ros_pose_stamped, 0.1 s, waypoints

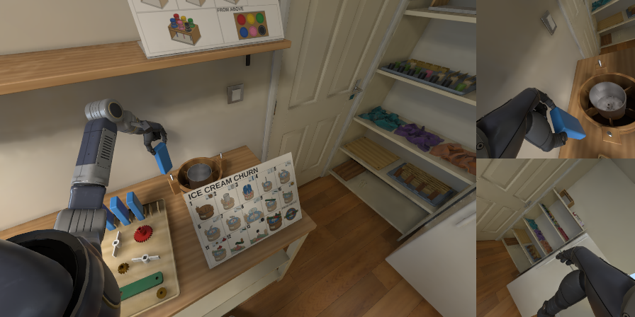R 357 -400 1280, 26 -33 -91, 89 -29 36, 96, tips 15 -12 123, 21 106 124, 4 106 125, -13 107 122, -28 104 102. L 564 472 1122, -1 0 -100, -100 9 1, 31, tips 15 -16 124, 15 -79 125, 6 -45 63, -10 -42 56, -22 -42 51. Base. Camera 112 23 1598, 69 20 -69, 28 -96 0
right_pose: {position: {x: 0.3572, y: -0.4003, z: 1.2797}, orientation: {x: 0.804, y: 0.554, z: 0.014, w: 0.215}}
right_gripper: {position: 0.0960}
right_thumb: {thumb_x: 0.0149, thumb_y: -0.0120, thumb_z: 0.1231}
right_index: {index_x: 0.0211, index_y: 0.1056, index_z: 0.1242}
right_middle: {middle_x: 0.0039, middle_y: 0.1063, middle_z: 0.1253}
right_ring: {ring_x: -0.0125, ring_y: 0.1067, ring_z: 0.1216}
right_little: {little_x: -0.0282, little_y: 0.1044, little_z: 0.1022}
left_pose: {position: {x: 0.5637, y: 0.4716, z: 1.1223}, orientation: {x: 0.673, y: -0.740, z: -0.002, w: 0.005}}
left_gripper: {position: 0.0307}
left_thumb: {thumb_x: 0.0148, thumb_y: -0.0163, thumb_z: 0.1243}
left_index: {index_x: 0.0150, index_y: -0.0793, index_z: 0.1254}
left_middle: {middle_x: 0.0061, middle_y: -0.0448, middle_z: 0.0627}
left_ring: {ring_x: -0.0105, ring_y: -0.0423, ring_z: 0.0558}
left_little: {little_x: -0.0221, little_y: -0.0418, little_z: 0.0512}
base: {forward: 0.0000, left: 0.0000, turn_left: 0.000}

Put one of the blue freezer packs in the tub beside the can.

right_pose: {position: {x: 0.3569, y: -0.4007, z: 1.2797}, orientation: {x: 0.803, y: 0.557, z: 0.015, w: 0.210}}
left_pose: {position: {x: 0.6174, y: 0.4458, z: 1.1371}, orientation: {x: 0.526, y: -0.851, z: -0.002, w: 0.000}}
left_gripper: {position: 0.0155}
left_thumb: {thumb_x: 0.0161, thumb_y: -0.0384, thumb_z: 0.1197}
left_index: {index_x: 0.0172, index_y: -0.0563, index_z: 0.1213}
left_ring: {ring_x: -0.0097, ring_y: -0.0418, ring_z: 0.0563}
left_little: {little_x: -0.0217, little_y: -0.0418, little_z: 0.0512}
base: {forward: -0.0001, left: 0.0001, turn_left: 0.000}
